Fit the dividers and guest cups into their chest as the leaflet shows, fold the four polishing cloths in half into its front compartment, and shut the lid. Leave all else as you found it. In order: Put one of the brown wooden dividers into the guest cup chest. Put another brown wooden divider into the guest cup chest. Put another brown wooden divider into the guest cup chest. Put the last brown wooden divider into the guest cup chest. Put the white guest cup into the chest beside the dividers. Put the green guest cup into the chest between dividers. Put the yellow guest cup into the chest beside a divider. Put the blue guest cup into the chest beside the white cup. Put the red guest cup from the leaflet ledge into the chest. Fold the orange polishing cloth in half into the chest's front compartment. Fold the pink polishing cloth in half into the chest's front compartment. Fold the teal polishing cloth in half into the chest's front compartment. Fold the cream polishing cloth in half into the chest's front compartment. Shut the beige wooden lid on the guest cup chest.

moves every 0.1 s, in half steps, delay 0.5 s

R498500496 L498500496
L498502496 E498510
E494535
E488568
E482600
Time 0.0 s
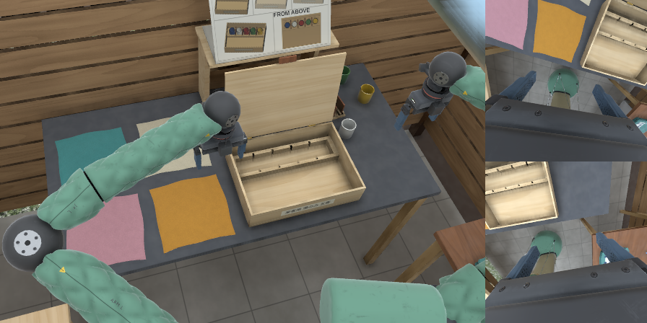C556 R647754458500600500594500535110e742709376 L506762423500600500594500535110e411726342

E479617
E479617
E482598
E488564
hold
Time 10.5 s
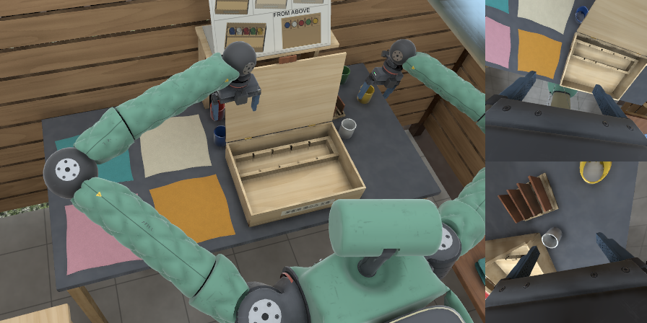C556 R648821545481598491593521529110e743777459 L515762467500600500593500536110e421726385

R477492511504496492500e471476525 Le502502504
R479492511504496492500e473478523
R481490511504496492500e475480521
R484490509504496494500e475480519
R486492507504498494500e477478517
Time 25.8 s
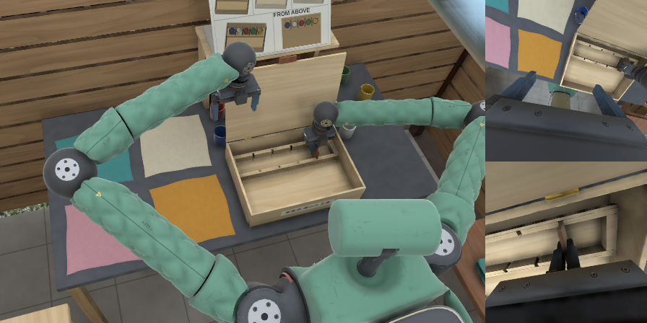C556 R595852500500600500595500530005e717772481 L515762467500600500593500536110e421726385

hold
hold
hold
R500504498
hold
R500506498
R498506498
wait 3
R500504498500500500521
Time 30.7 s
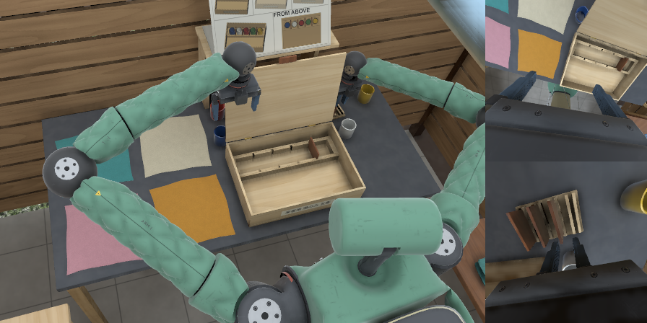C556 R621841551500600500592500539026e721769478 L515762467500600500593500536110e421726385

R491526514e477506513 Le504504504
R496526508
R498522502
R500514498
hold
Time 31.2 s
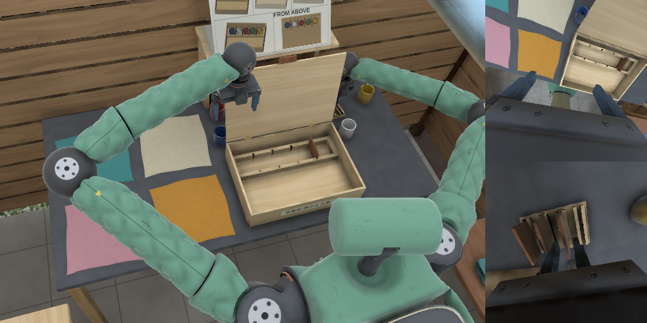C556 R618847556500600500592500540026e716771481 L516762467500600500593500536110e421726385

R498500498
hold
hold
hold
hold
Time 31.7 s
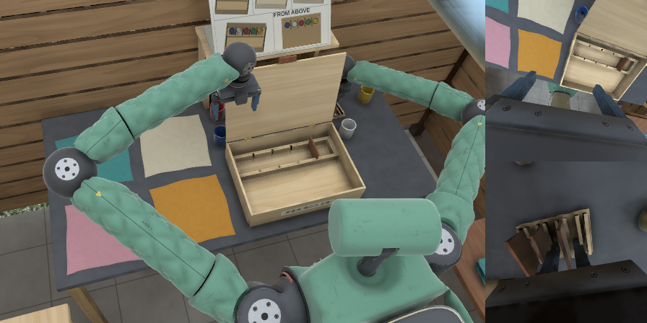C556 R617852558500600500592500540026e715772482 L516762467500600500593500536110e421726385

hold
hold
R498498496502500500474
hold
hold
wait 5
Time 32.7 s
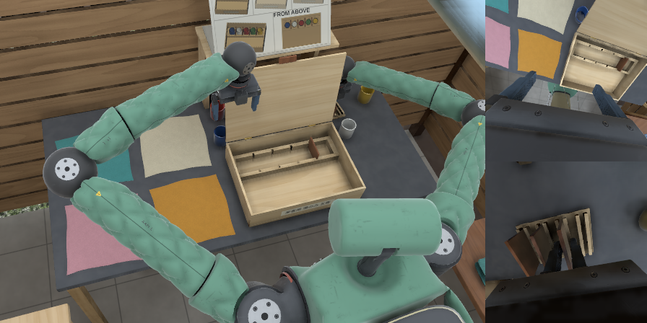C556 R617852558500600500592500540005e715772482 L516762467500600500593500536110e421726385

R500488498
R500478498
R500470498
R500472498
R510474496
R522476495
R539474490
R551470486
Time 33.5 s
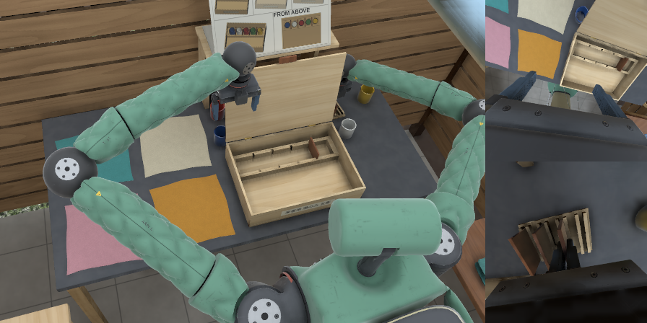C556 R617849558500600500592500540005e716771481 L516762467500600500593500536110e421726385

R549460476498502500500
R544450466498504500500e533480476
R536438450500506498500
R531438435500506498500
R526454419500506500500
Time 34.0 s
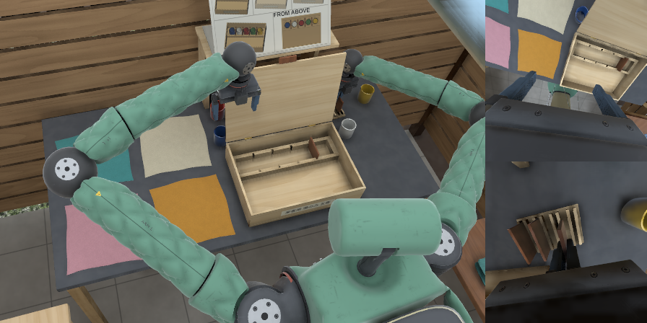C556 R624842556500600501592500540005e722769477 L516762467500600500593500536110e421726385

R525474405498506500500
R523488397498506500500
R519494395498506500500e546502454
R511498394500506500500e540502458
R495498398500504500500e528500469
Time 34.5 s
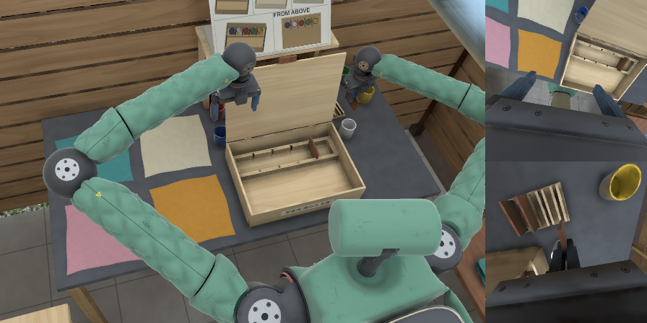C556 R634828543500600501593500536005e735765467 L515762466500600500593500536110e421726385

R464500412
R433500431498502500500
R408502449
R400504465
R397502473e427488568
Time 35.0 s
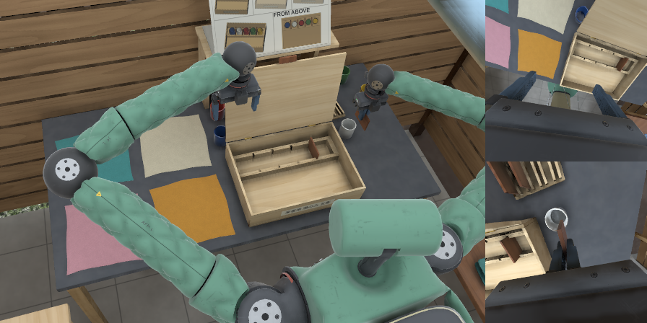C556 R637826516500600501595500531005e747766455 L516762466500600500593500536110e421726385

R397500473e419484568
R395500471e417482566
R397502473
R401500475
R403502473
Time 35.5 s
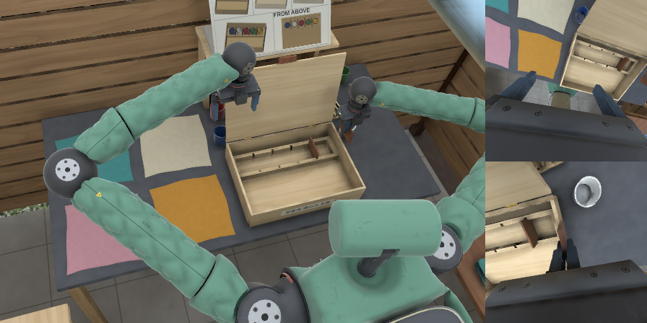C556 R616826504500600500595500530005e735764466 L515763467500600500593500536110e421726385

R415504476e418492546
R429510481
R447518485
R466528490
R482536493
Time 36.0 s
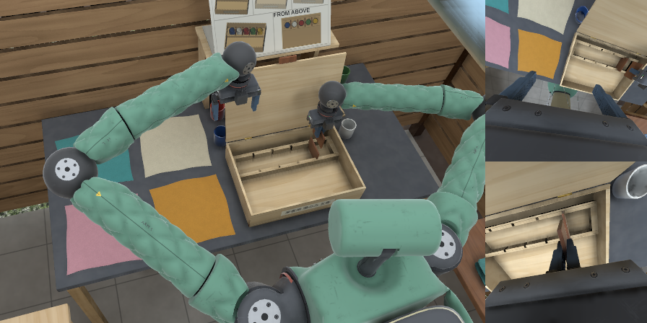C556 R590827498500600500595500530005e714762482 L515762467500600500593500536110e421726385

R492540496
R498542498
R500542498
R500540498
R500534498
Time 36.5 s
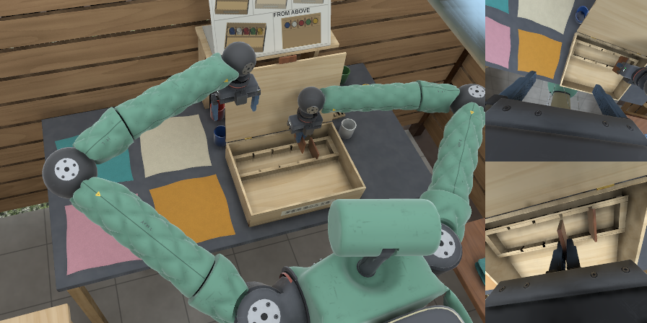C556 R577832495500600500595500530005e702763488 L515762467500600500593500536110e421726385

R500520498
hold
hold
hold
R500504498
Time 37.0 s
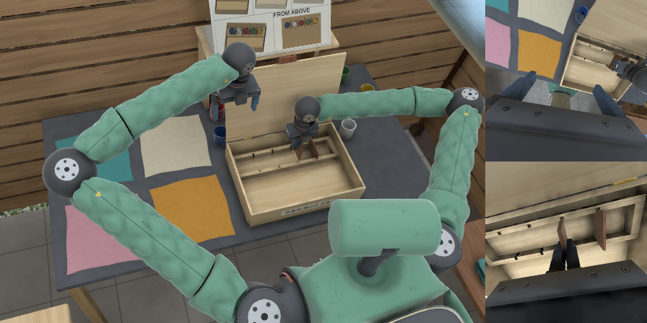C556 R577842494500600500595500530005e701768489 L515762467500600500593500536110e421726385

R500508498e496498502
R500510498
R500508498
R500508498
R500512498
R500512498
R500510498
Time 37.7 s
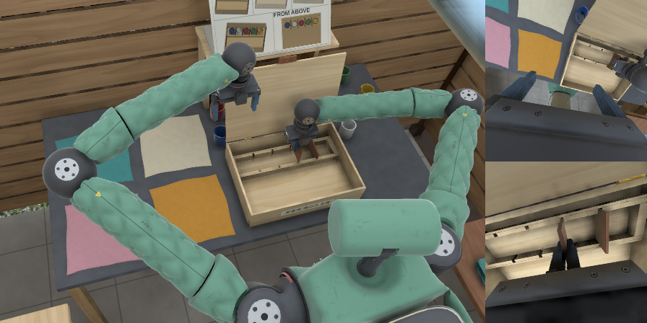C556 R577844494500600500595500530005e700768489 L515763467500600500593500536110e422727385

hold
hold
hold
R500506498
R500514498
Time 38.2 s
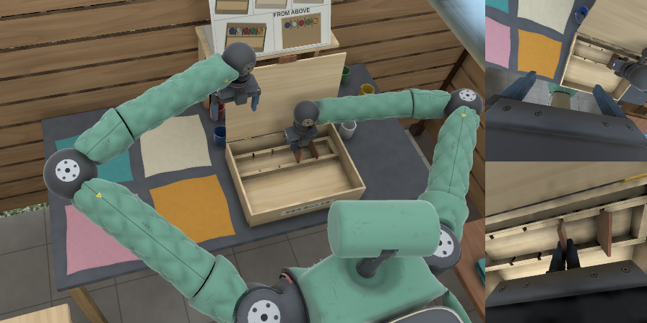C556 R577847494500600500595500530005e700769489 L515762467500600500593500536110e422727385

R500518498
R500516498
R500514498
R500516498
R500516498
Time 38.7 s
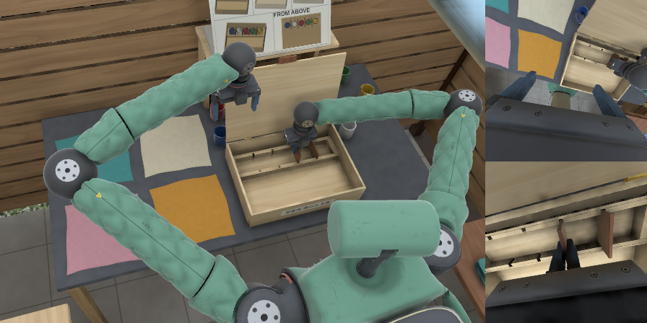C556 R577848494500600500595500530005e700770489 L515762466500600500593500536110e422727385

R500516498
hold
R500510498
hold
hold
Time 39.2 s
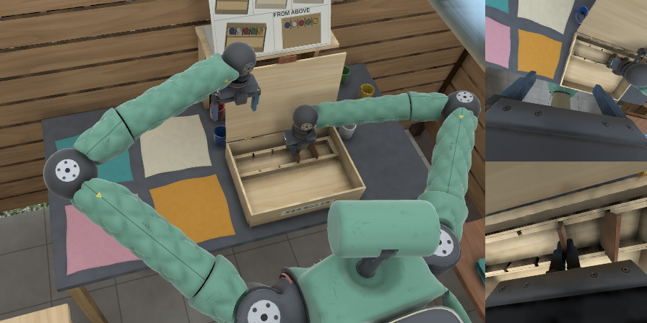C556 R577852494500600500595500530005e700772490 L515762467500600500593500536110e422727385

R500506498500500500525
R500502498
hold
R500500498
hold
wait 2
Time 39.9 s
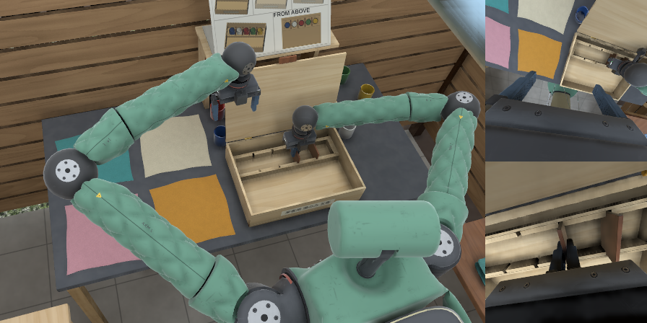C556 R577852494500600500595500530005e700772490 L515763467500600500593500536110e422727385

hold
hold
hold
R502502500
hold
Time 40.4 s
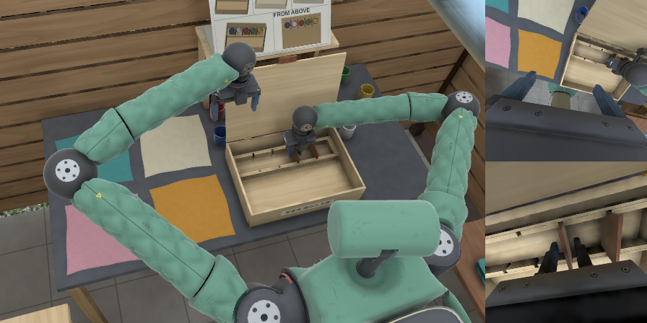C556 R577852494500600500595500530030e700772490 L515762466500600500593500536110e422727385

hold
hold
R500484498500500500540
R500466498500500500540
R500452498500500500540
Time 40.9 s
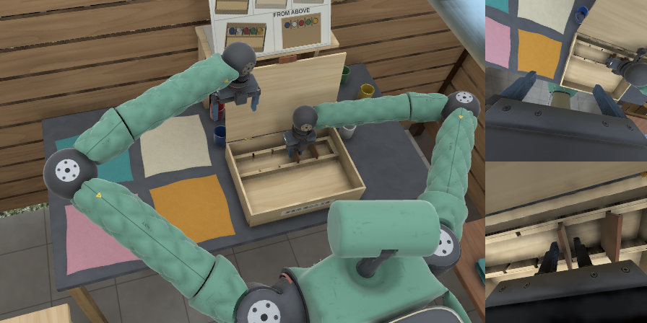C556 R577852495500600500595500530030e700772490 L515762467500600500593500536110e422727385

R500448498500500500540e502474498
R506448498500504500524e506476496
R514452499498508502500e518478491
R526462497496514504500
R540478498494520506500
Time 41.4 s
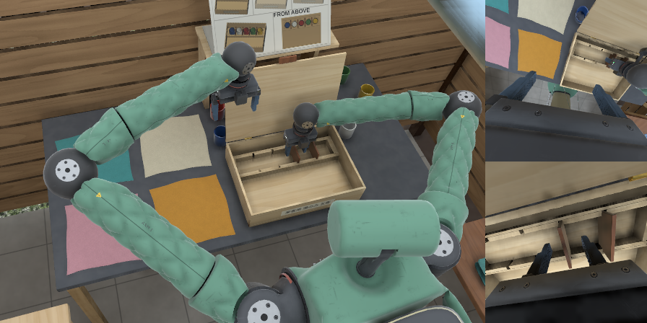C556 R577847495500600500595500530076e701770489 L515762467500600500593500536110e422727385

R550482500494528508500
R558484501494532510500
R562484499492534510500
R564482499492536510500
R564484501490536510500
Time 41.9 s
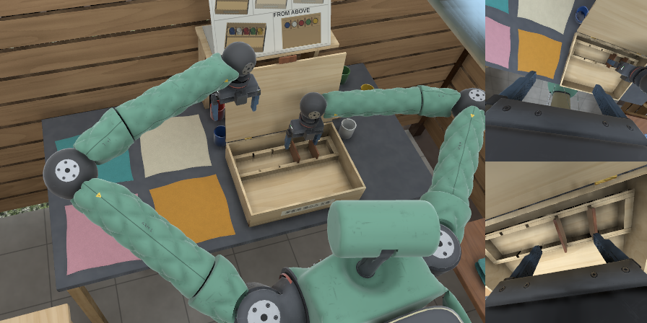C556 R582836494497600498598503521100e708765486 L515763466500600500593500536110e422727385

R564484503492536510500e567500447
R564484505490536509500
R562486507490536510500
R560490509488536507500
R557492513488534507500
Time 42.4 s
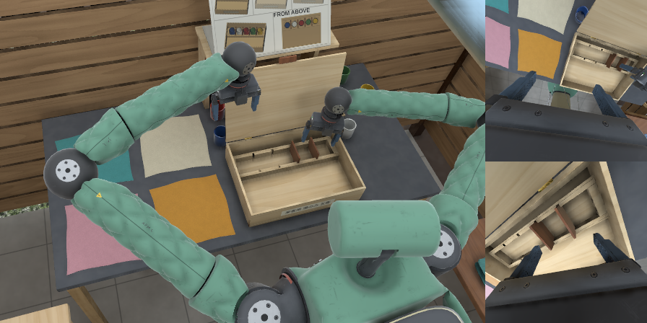C556 R598831495487599493599512490100e728768473 L515762466500600500593500536110e422727385

R557494519486534507500
R555498521486534505500
R555500527484536505500
R553500529484534505500e526500467
R551502530482534505500
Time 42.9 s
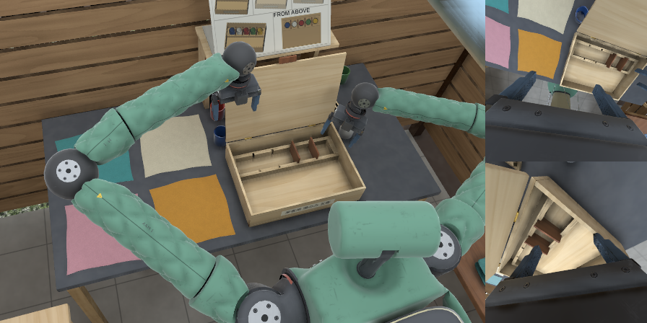C556 R614828498476596489589517457100e744769458 L516762467500600500593500536110e422727385

R549502530482532505500
R548504532482532505500
R550504538482534505500
R544506550484534505500
R535508564484532505500
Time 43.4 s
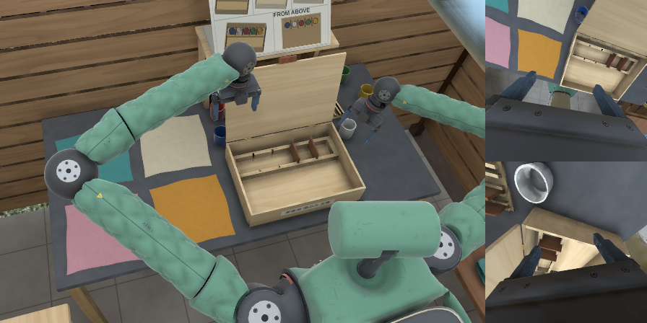C556 R628827505467593484570513430100e753771448 L516762467500600500593500536110e422727385

R514512581488524503500
R493516594492514502500e457494556
R473518601498506502500
R465518598
R463518596
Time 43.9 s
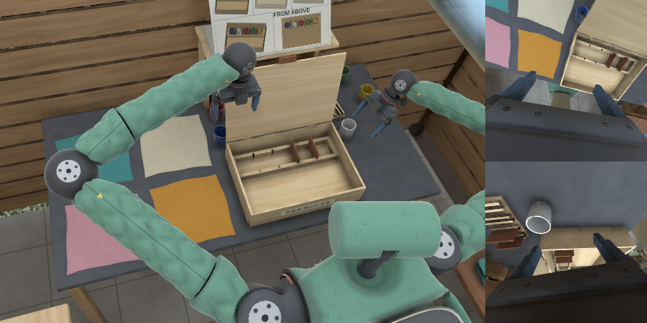C556 R640829518457588480546503411100e756773443 L516762466500600500593500536110e422727385

R463516594
R462516582e427502569
R459518564e433498559
R452518538e446504547
R445520515e454508538
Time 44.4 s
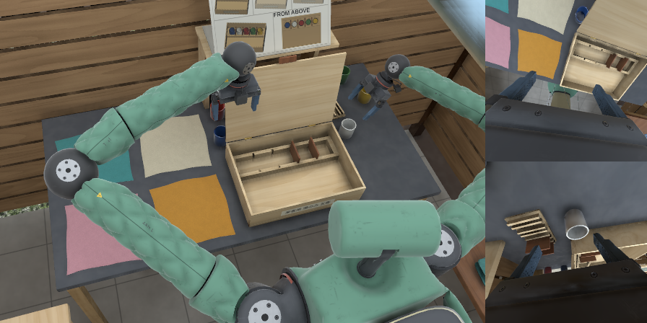C556 R635833543454586479540499408100e743773459 L515763467500600500593500536110e422727385

R444520499
R446516491
R454514490
R464512490
R480508495
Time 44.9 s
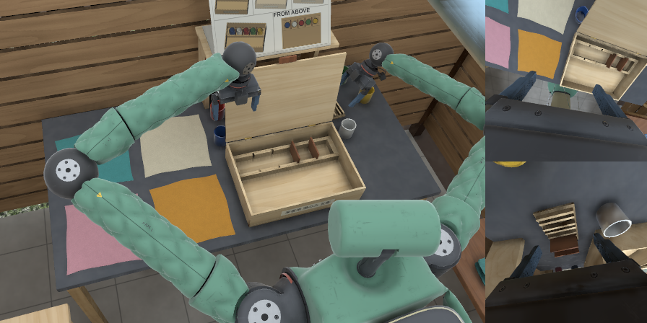C556 R624838558454586480540500408100e729774472 L515762467500600500593500536110e422727385

hold
hold
hold
R498498496
R496500496
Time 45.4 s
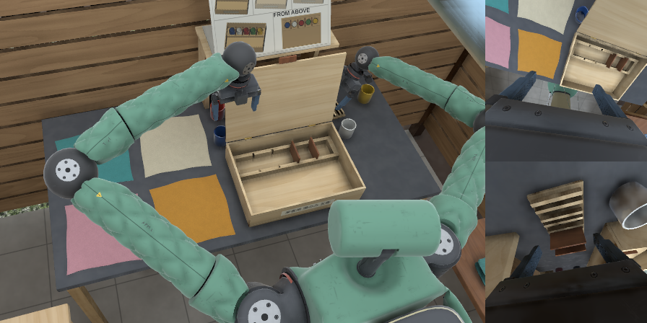C556 R614842556454587480540500408100e724775476 L515762467500600500593500536110e422727385

R492508494
R486514491
R483518489
R483518489
R483518489
R483518489
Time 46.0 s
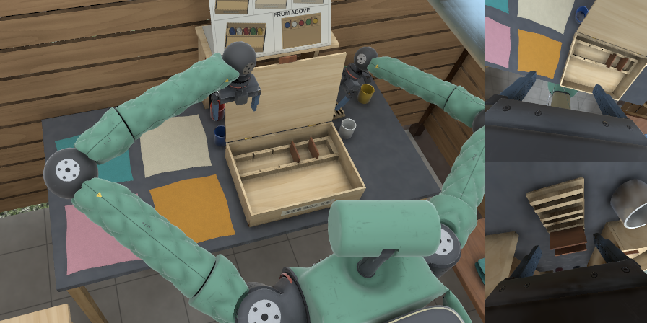C556 R613842556454587480540500408100e724775476 L515762467500600500593500536110e421727385

R483518489
R485518489
hold
R496504496
hold
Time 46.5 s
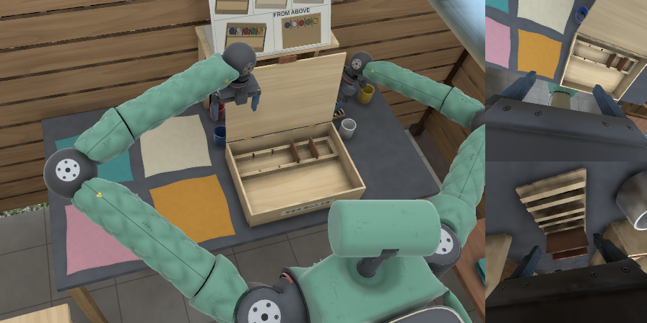C556 R609847554454587480540500408100e722777477 L515762467500600500593500536110e422727385

hold
hold
hold
R498498498
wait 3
R498500498500500500460
R498500498500500500460
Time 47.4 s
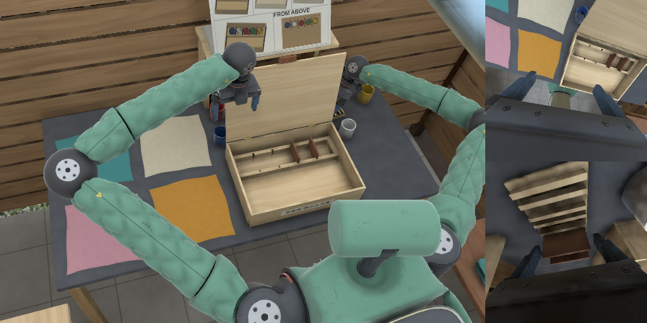C556 R607849553454587480540500408100e721778478 L516762467500600500593500536110e422727385

R500500498500500500460
R500498498500500498460
R500498498500500498490
R498500498500500500490
R500502498500500500490
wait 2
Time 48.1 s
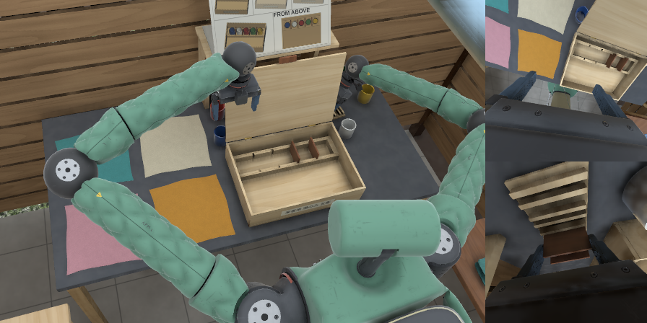C556 R607849553454587480540500408082e721778478 L516762467500600500593500536110e422727385

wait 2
R498488498
R498476496e496488504 Le502502504
R498468496e496482504
R502472498
R510474500
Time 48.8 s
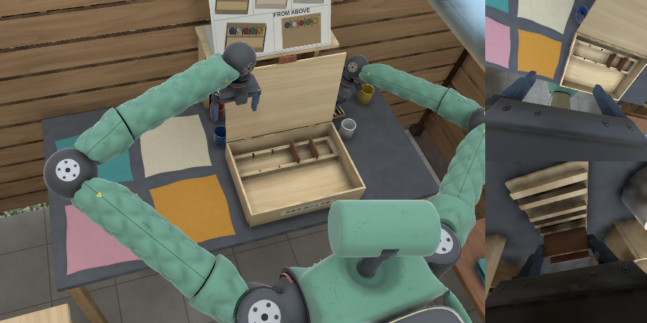C556 R607849553454587480540500408082e721778478 L516762467500600500593500536110e422727385

R520476503
R536478508
R550476510
R560476511
R562474507
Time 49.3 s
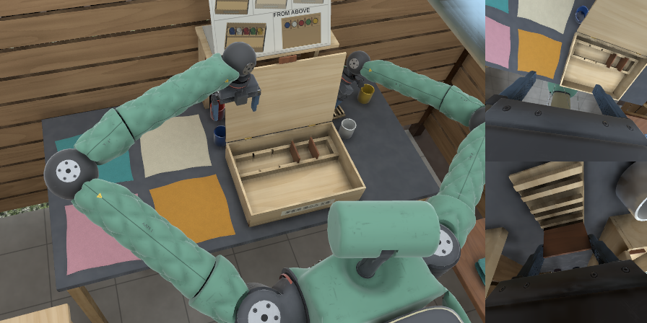C556 R608843553455587480540500408082e722774477 L515762467500600500593500536110e422727385

R560468493
R557458477500502500500
R550450454500506500500e550482456
R549446436500508500500e557482449
R542456418500506500500e559488443
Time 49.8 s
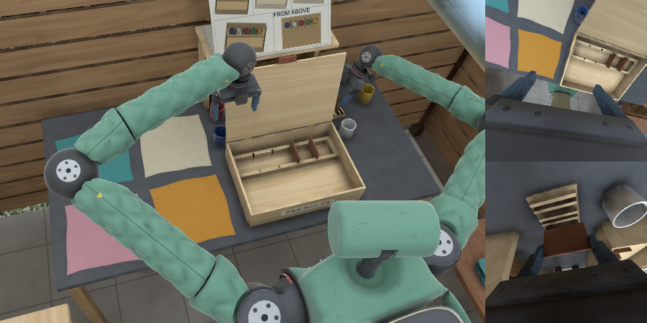C556 R620837556454587480540500408082e728773473 L516762467500600500593500536110e422727385

R535472406500506500500
R525484401
R519494397498504500500
R513496397498504500500
R505498394498504500500
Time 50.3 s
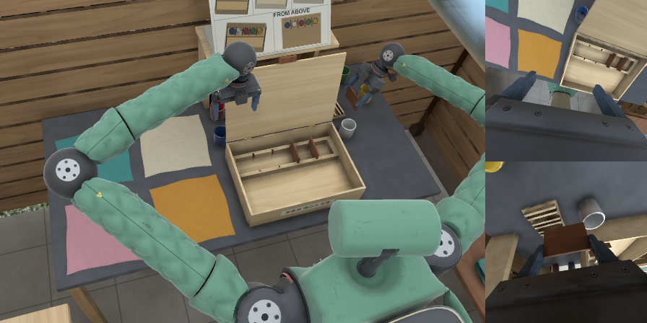C556 R634825543454587482536500407082e744770459 L516762466500600500593500536110e421726385

R481498403
R452500414500502500500
R423500438500502500500
R406502457e465490550 Le504502504
R395502469e453486566
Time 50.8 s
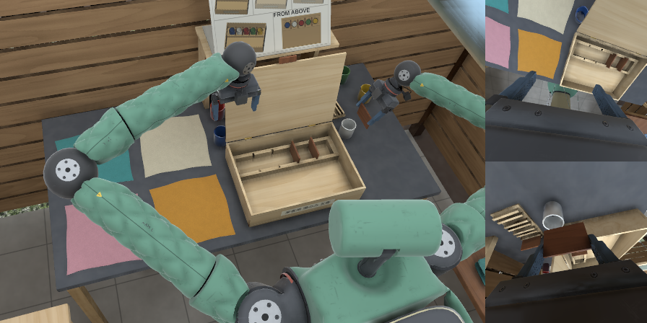C556 R639823517453587484532500405082e758772441 L516762467500600500593500536110e421726385

R397500473e449490568
R399500471e441488569
R399502471
R399502473
R397502473
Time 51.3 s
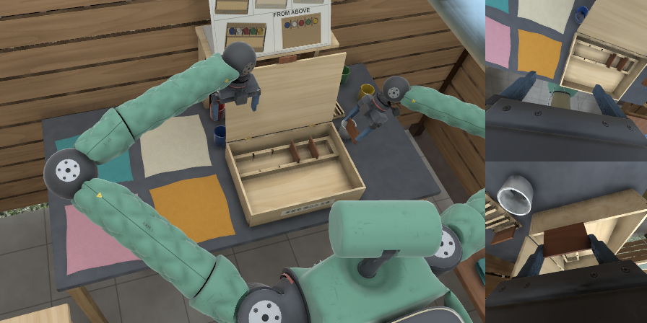C556 R619823503453587485530500405082e754770447 L515763467500600500593500536110e422727385

R401504475
R405504475e427492563
R409504478e427490559
R415506480e425492554
R421510482e430494549
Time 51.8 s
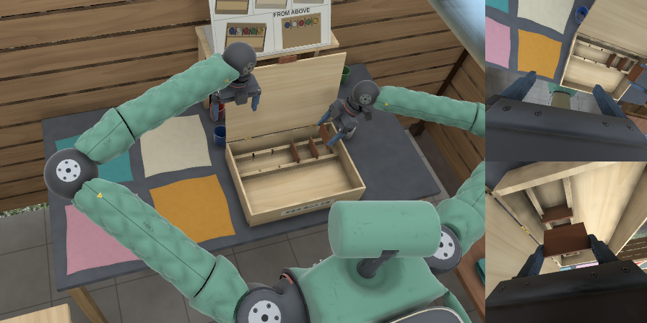C556 R593823496453587485530500405082e738768464 L516762467500600500593500536110e422727385

R423510482e426494546
R431514483
R443518485
R462526490
R478534495
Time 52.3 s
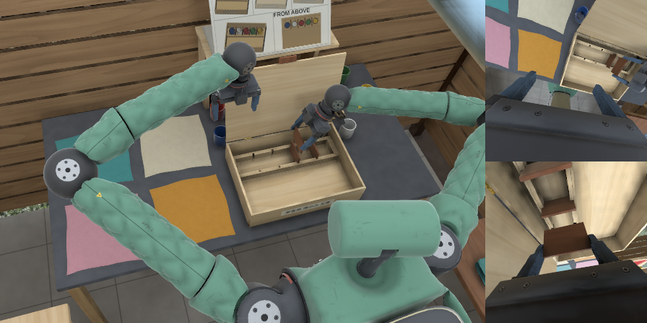C556 R570825491453587484530500405082e720766479 L515762467500600500593500536110e422726385

R492540498
R498542498
R500540498
R502534496e492508504
R502520498e492500504
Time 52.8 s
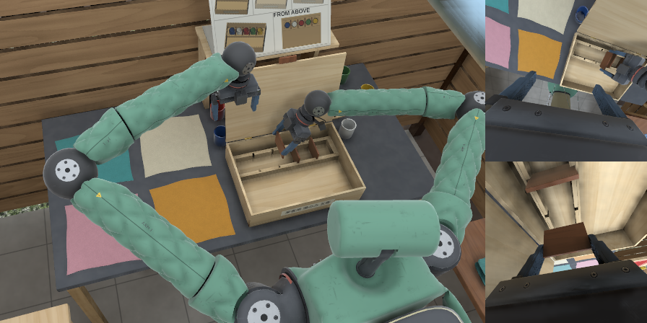C556 R557831488453587485530500405082e708767486 L515762467500600500593500536110e422726385

Re496502502 Le502506506
hold
hold
hold
hold
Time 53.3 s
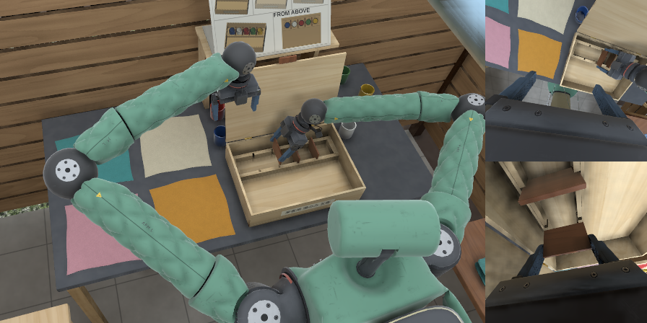C556 R557839488453587485531500405082e707770486 L515762467500600500593500536110e422726385

hold
R500502498
hold
hold
hold
R500506496
